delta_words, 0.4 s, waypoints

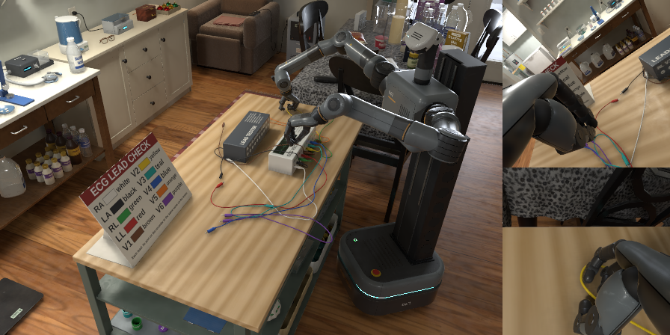R 182 1126 2160, -29 96 7, 87 23 43, 11, tips 17 27 107, 26 66 109, 6 44 74, -13 40 67. L 153 836 1379, -18 98 7, 94 19 -30, 0, tips 16 -41 122, 24 -52 125, 6 -51 125, -13 -51 121. Base. Camera 1129, 0 57 82, 100 0 0

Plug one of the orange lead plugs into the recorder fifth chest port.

R left 36 down 2 away 41 tipaway 0 open 1t500500500i500501501m500500500r500500500 L left 1 away 1 tipaway 0t501498500i500501500m500501500r500500500 B500500500
